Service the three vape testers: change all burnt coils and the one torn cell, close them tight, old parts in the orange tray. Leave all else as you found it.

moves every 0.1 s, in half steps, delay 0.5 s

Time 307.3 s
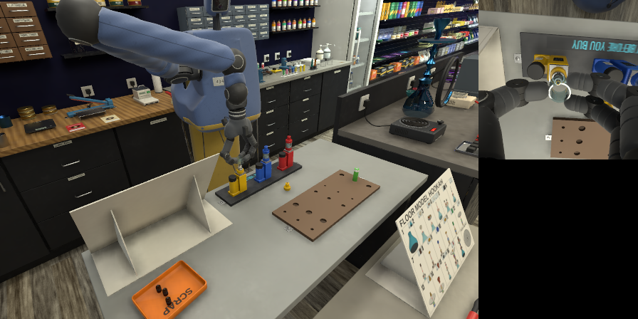C530 R496623473500600500578500563018t500478658i515519660m485518660e398498450

R500512502
R501508504t500501500
R501504504i500499500
Rt500499500i500501500m500501500
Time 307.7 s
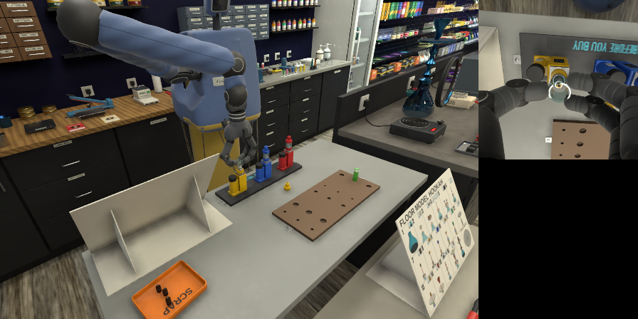C530 R496627473499600500578500563018t500478658i515519660m485518660e399501449

Rt500498500i500502500m500502500
Rt500496500i500504500m500504500
Rt500495500i500505500m500505500
Rt500494500i500508500m500508500
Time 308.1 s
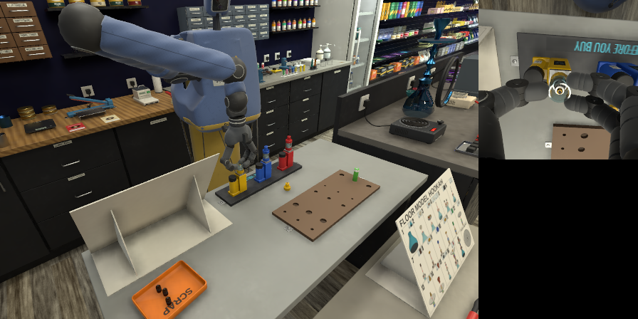C530 R496630472500600500578500563018t500478658i515519660m485518660e400502448

hold
hold
hold
hold
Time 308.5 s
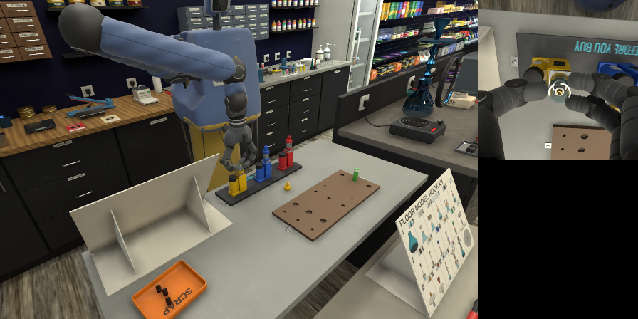C530 R496630472500600500578500563024t500475659i515521660m485521660e400503448

hold
hold
hold
R502484502
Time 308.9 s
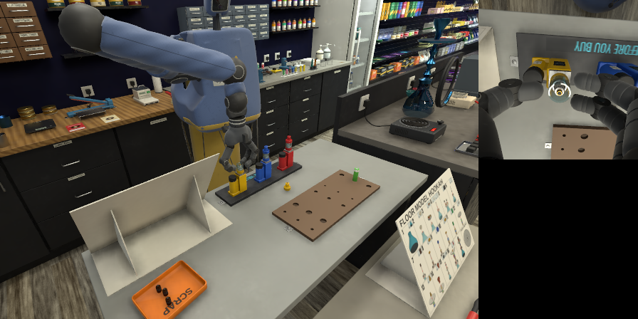C530 R496630472500600500578500563036t500470658i515529660m485528660e400503448

R503470504
R505460503500498500500e488478510
R513460504500496500500e498474511
R535464504500490500500
R560476504500484500500
R584486504500476500500
R596492505500466500500e592490494
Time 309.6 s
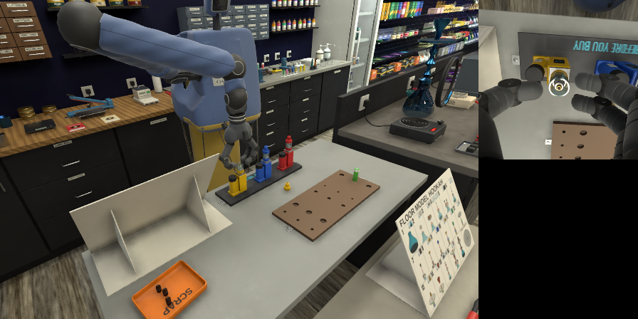C530 R496624472500600500577500564036t500470658i515529660m485528660e399499450

R603496506500460500500e599488499
R603498506500458500500e600494501
R594502506500460498500e587502501
R586508505500462498500e580504502
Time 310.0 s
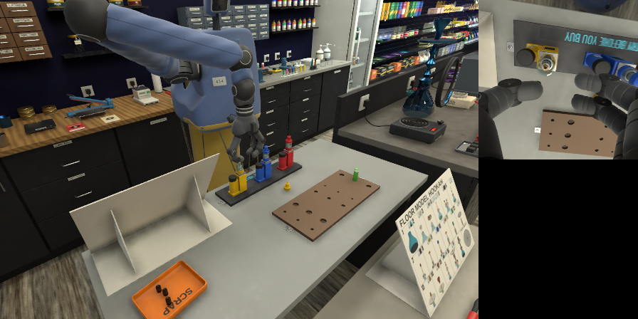C530 R511620473500600500567500574036t500470658i515529660m485528660e410495449

R570522504500466498500
R556538504498468498500
R537558504498470498500
R523572502500472498500
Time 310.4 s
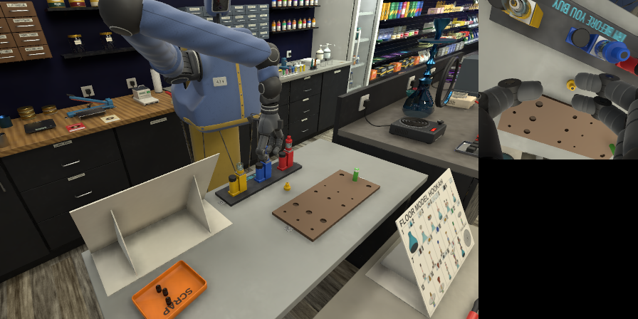C530 R529620473499600500545500589036t500470658i515529660m485528660e432493450

R511580502500474498500e526548485
R502580502500476498500e522546488
R501566504500482498500
R499548504498490498500
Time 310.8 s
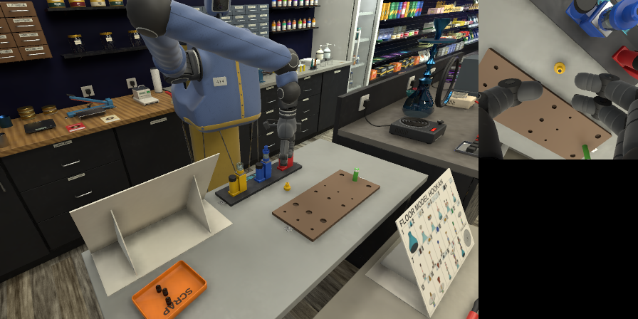C530 R542629474499600500521500598036t500470658i515529660m485528660e447497450

R501522504498496498500
R499506504
hold
R500498502
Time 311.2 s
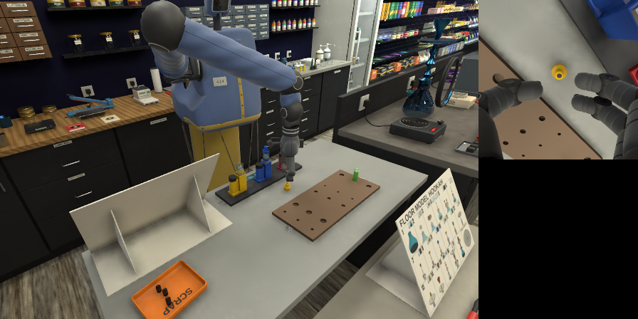C530 R543646474499600501504499600036t500470658i515529660m485528660e452507447

R502500502t500505500i500496500m500496500
R502516502t500504500i500499500m500499500
R500534502t500505499i500498499m500498499
R500540502t500499500i500499500m500500501
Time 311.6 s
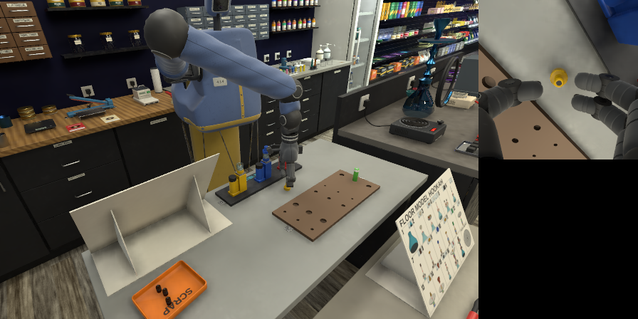C530 R543649474500600500502500600036t500470658i515529660m485528660e453509447

R500534502t500500499i500498500m500498500
R501524504500500500500t500502499i500497499m500497499e505518495
R501514504t500501500i500498500m500498500e504510497
R501506504i500499500m500499500
